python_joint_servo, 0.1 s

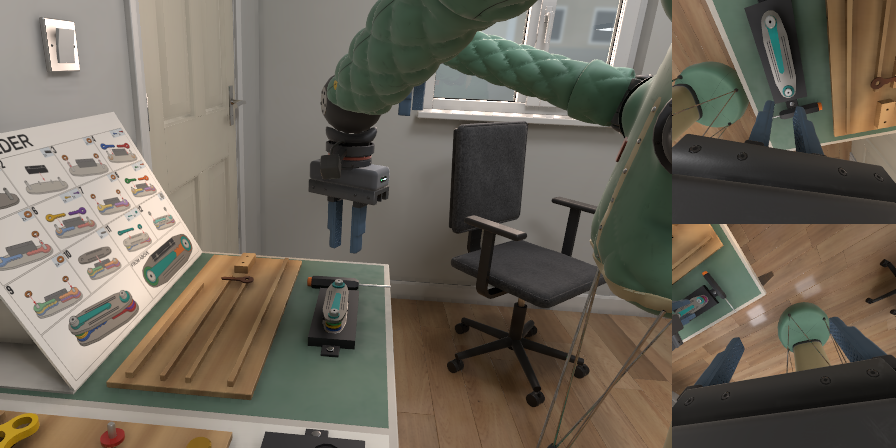R joints 105 22 -79 118 -71 97 -81, 537 84 1114, 0 0 -100, 0 -100 0, 110. L joints -39 120 33 131 102 -68 -45, 571 335 928, 0 0 -100, 98 -21 0, 26. Torso joints 565. Base. Camera 359 993 1190, 31 -89 -32, -94 -34 4
right.servo_j([1.826, 0.387, -1.386, 2.066, -1.234, 1.699, -1.418])
right.gripper.move(0.110)
left.servo_j([-0.672, 2.095, 0.575, 2.287, 1.775, -1.186, -0.793])
left.gripper.move(0.026)
torso.move(0.565)
base.move(0.000, 0.000, 0.000)

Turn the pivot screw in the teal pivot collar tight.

right.servo_j([1.825, 0.386, -1.387, 2.064, -1.234, 1.700, -1.420])
left.servo_j([-0.624, 2.073, 0.594, 2.316, 1.811, -1.237, -0.784])
